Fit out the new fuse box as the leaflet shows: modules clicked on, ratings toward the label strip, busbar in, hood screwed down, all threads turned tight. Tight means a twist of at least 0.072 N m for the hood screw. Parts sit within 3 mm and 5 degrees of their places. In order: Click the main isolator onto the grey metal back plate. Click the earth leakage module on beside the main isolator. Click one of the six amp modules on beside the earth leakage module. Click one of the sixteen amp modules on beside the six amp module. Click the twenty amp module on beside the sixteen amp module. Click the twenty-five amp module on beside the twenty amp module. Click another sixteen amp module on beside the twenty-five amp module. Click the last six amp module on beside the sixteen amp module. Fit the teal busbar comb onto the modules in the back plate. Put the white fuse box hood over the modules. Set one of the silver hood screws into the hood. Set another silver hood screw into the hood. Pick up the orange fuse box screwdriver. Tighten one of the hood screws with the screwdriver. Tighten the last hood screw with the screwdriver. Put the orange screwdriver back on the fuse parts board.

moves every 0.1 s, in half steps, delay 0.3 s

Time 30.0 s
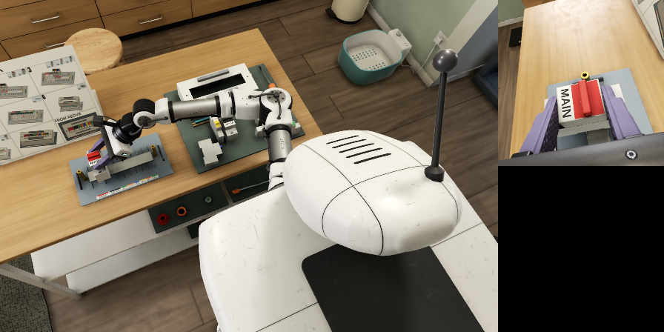C563 R403750376428561467458500591045e535711402

hold
hold
R500506500
R500510500
R500512500
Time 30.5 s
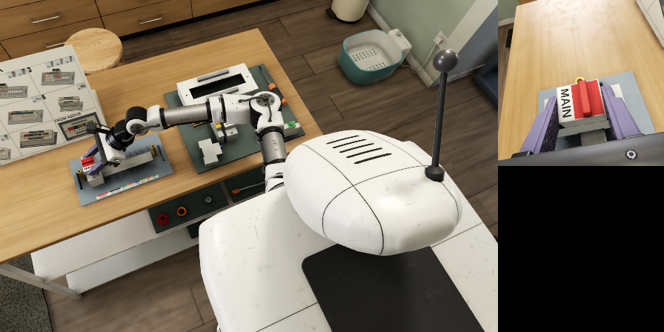C563 R398756375428561468459500591045e531713401

R500510500
R500514500
R500516500
R500512500
hold
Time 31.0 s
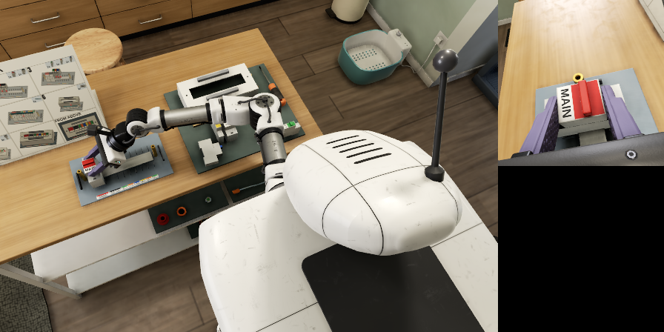C563 R398759375428561468459500591045e530715401

hold
R500510500
R500516500
R500522500
R500528500
R500530500
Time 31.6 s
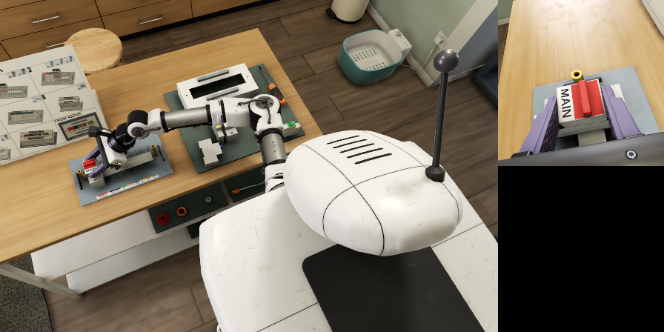C563 R398761375428561468459500591045e530716401

hold
R499520499
R499510499
R499504499
R500498500
hold
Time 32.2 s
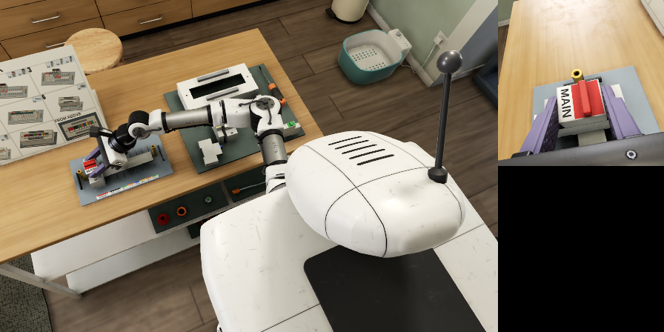C563 R398761375427560467459500591045e531717401

hold
hold
R500498500501500499517
hold
hold
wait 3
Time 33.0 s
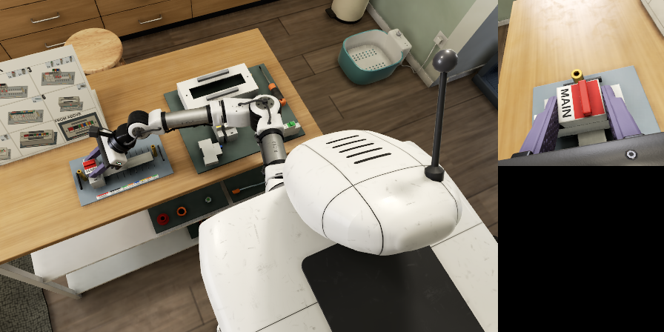C563 R398761375427560468459500591050e531716401

R507476502
R518452507
R548440524
R577444537500500497500
R598458547
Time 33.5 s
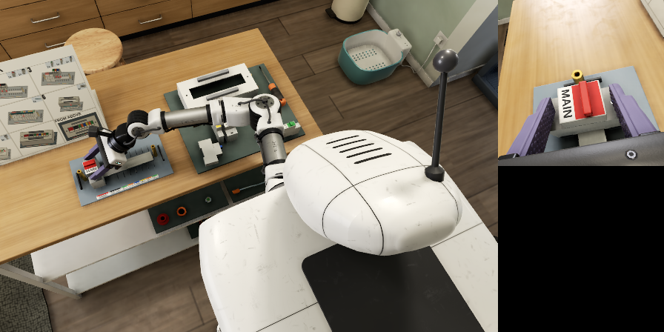C563 R399759375428561468459500591062e531715401

R607472547
R611488549500500497500
R611494552
R611498552500502497500
R612500550
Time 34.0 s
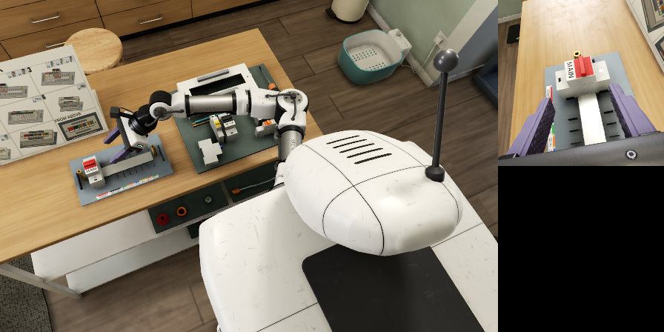C563 R418747384428562469459499591062e551710401

R612500550501500499500
R612498550500500497500
R611498552500500497500
R611498552500500497500
R614500552500500497500
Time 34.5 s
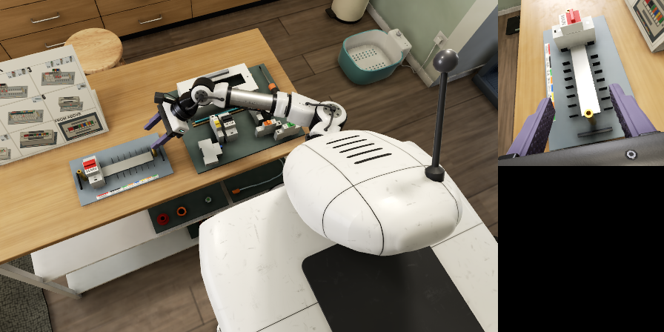C563 R447746397429564470461499592062e577713393

R614500552500500497500
R612500550500500497500
R609502550
R604506547501500499500
R591510543501500499500
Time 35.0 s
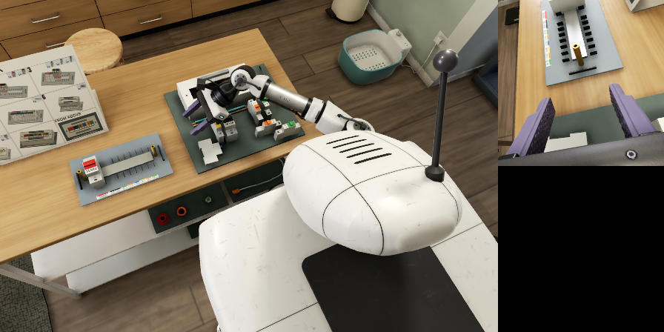C563 R476745410430566471461499592062e595715381

R566514531
R542518518
R520514509
hold
R500500500
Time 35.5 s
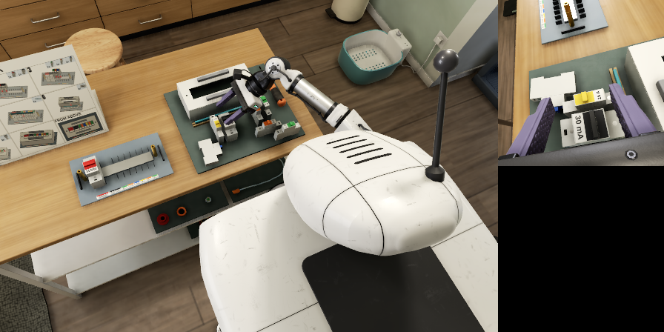C563 R501747421431566472462499592062e603716372

hold
R500502500
R500516500
R500532500
R500544500
R500548500
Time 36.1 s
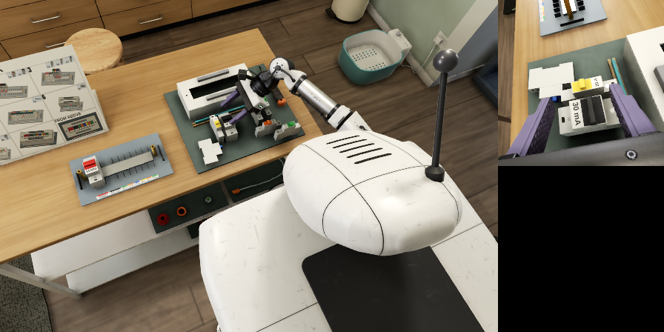C563 R503749422431567472461499592062e604717371

R499542501
R500532500
R500518500
hold
hold
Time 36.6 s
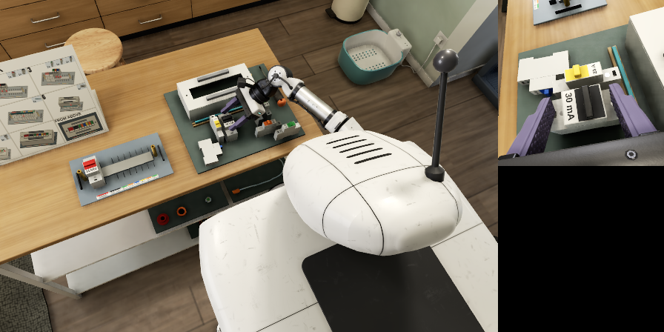C563 R503759422431567472462499592062e603722370

R500500500499502499500
hold
R500500500500500500500
hold
hold
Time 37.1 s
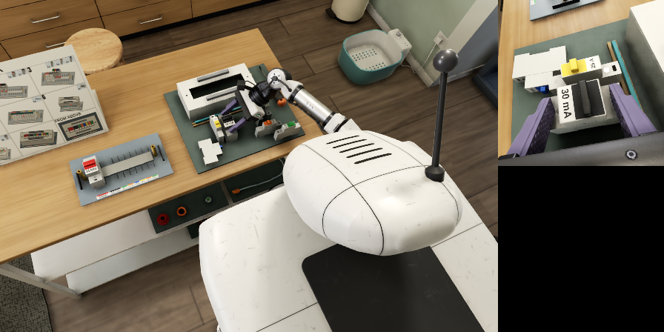C563 R503761422431567472462500593062e603723370

R500500500500500500460
R500500500500500500460
R500500500500500500460
R500500500500500500460
R500500500500500500490
R500500500500500500490
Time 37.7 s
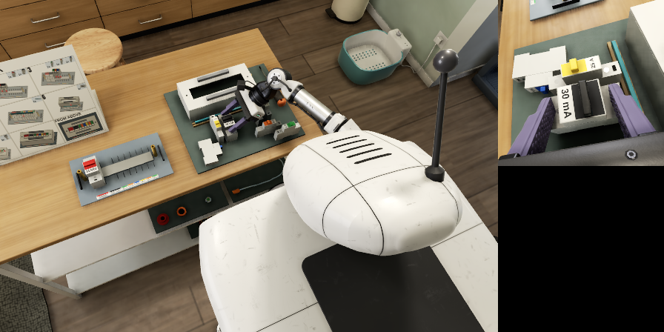C563 R503761422431567472462500592053e603723370

R500496500500500500490
R500472500
R500442500
R500410500
R493392496
R465404484
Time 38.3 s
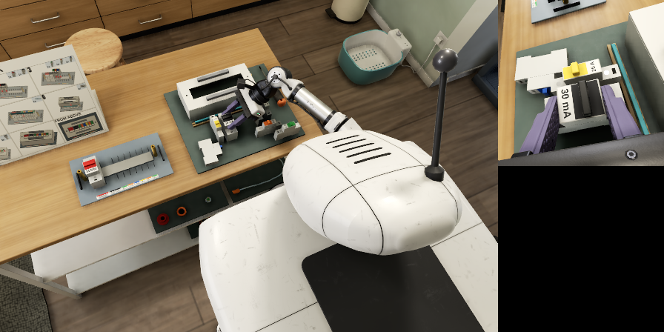C563 R503758422431567472462500593045e603722370

R431430469
R403464457
R392486451500498500500
R388498450
R388500450
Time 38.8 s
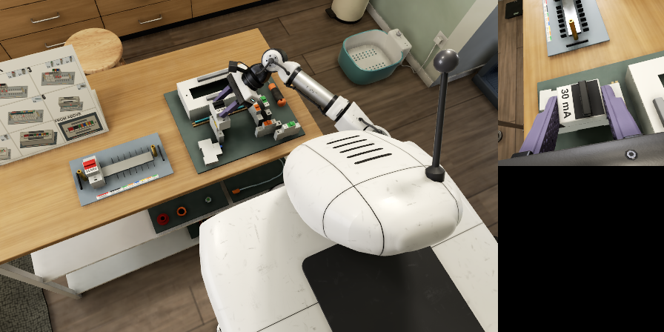C563 R494736418431567472462500592045e602711375

R388500450
R386500448
R386500448501498501500e426478547
R388500450e419476545
R388500450e410478542
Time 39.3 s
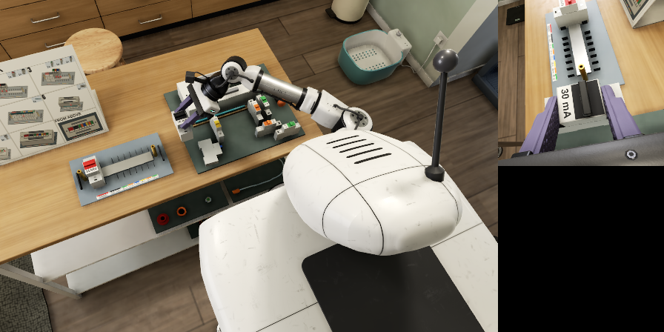C563 R465736405432567471461500592045e589708386

R388502450e406478538
R388506450
R389512451
R393530453500498500500
R400548457
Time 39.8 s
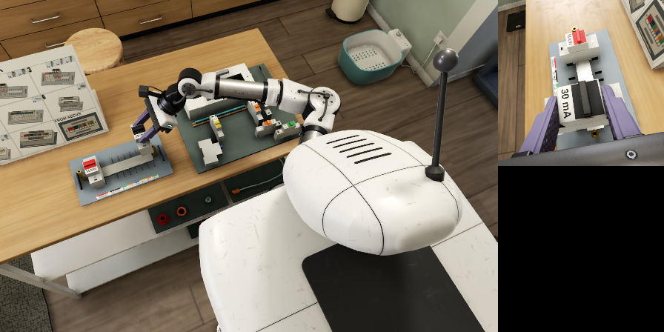C563 R435736391432567470460500591045e567702398

R420568466
R444578476
R470572490
R487554496
R496530501
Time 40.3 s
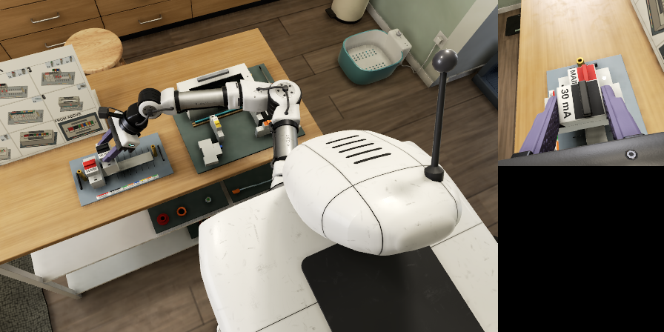C563 R411747380433567469459500591045e542702403

hold
hold
hold
hold
R503504500
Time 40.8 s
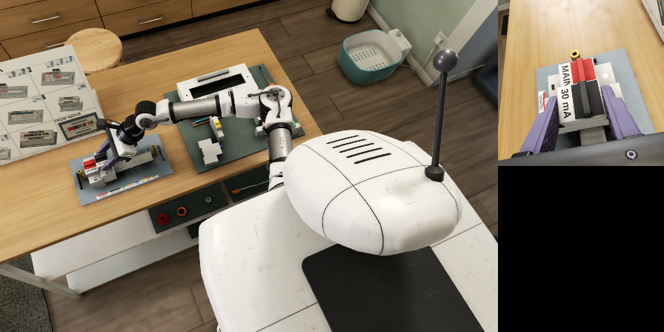C563 R408757379432567469459500591045e537708402

R503508500499500501500
R501510501
R500510500
R500514500
R500516500
R500510500
hold
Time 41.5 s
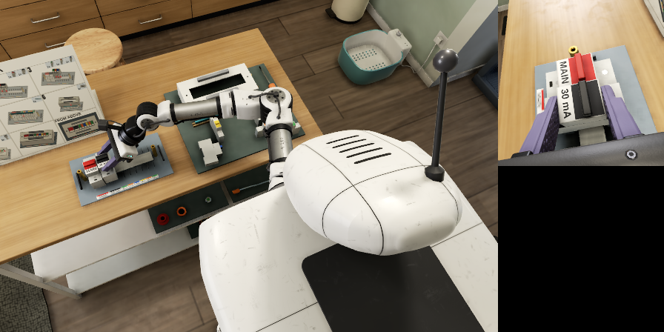C563 R408759379432566469459500591045e537709402

hold
R500510500
R500516500
R500524500
R500528500
R500530500
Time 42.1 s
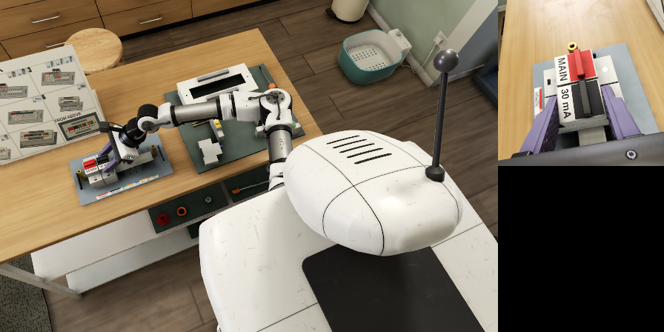C563 R408761379431566469459500591045e537711402

R500528500
R500520500
R500510500
R500504500
R500498500
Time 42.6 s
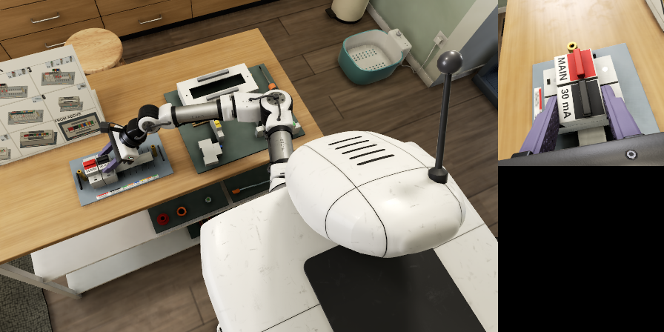C563 R408761379431565469459500591045e538712402

hold
hold
hold
R501498501501500499517
hold
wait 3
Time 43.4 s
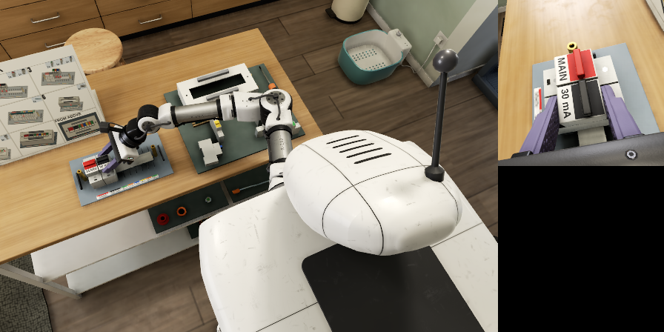C563 R408761379431566469459500591045e538711402

hold
hold
hold
R507478502499500499500
R518454505499504496500
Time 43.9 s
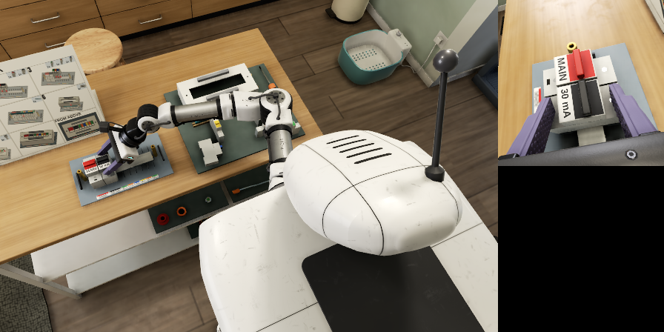C563 R408760380431566470459500591062e538710402

R549440514499510493500
R582446521497516489500
R606460529495522483500
R613476530495524480500
R617490532495528480500
